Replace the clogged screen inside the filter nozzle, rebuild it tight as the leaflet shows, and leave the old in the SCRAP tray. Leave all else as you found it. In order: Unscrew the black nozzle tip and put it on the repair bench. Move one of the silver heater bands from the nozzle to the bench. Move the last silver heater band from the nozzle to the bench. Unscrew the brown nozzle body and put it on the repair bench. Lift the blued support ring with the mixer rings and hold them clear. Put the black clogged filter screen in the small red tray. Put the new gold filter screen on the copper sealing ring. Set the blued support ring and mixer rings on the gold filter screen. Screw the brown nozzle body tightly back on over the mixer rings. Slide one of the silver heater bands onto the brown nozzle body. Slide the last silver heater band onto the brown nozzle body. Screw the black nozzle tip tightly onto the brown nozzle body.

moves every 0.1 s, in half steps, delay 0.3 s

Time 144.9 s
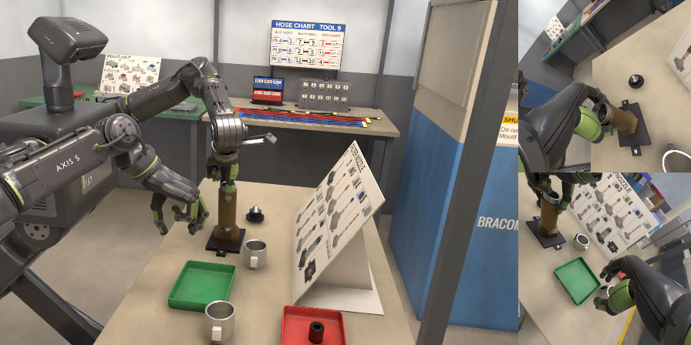C521 R465601429500600500596500529040t514519624i524574625m506574625r490540566l479539560e397572364 L485611496500600500517500401040t515481624i524426626m507427625r490457556l478458551e460542537

L496498504500508500500
L496498504500548500500e484474503
L496498504500594500500e475454517
L496498504500618500500
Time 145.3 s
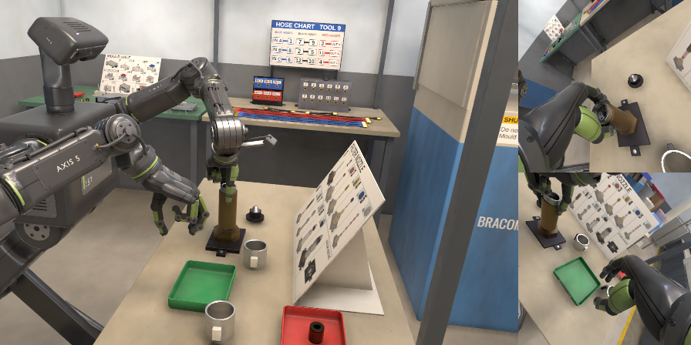C521 R466601429500600500596500529040t514519624i524574625m506574625r490540566l479539560e397572364 L485611496500600500515500401040t515481624i524427626m507427625r490457556l478458551e460542537

L498498504500622502500
L498498504500622502500
L496498502500622500500
L496498502500622500500e495510604
